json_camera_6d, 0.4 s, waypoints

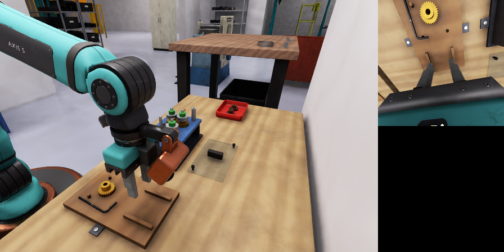R -109 128 436, 0 87 49, 42 -45 79, 39. Camera 412, 0 -87 -49
{"arm": {"position": [-0.109, 0.128, 0.436], "rotation": [-0.908, -0.210, 0.363, 0.419, -0.448, 0.790], "gripper": 0.039}}

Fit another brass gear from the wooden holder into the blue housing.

{"arm": {"position": [-0.210, 0.104, 0.475], "rotation": [-0.908, -0.209, 0.363, 0.419, -0.448, 0.790], "gripper": 0.039}}
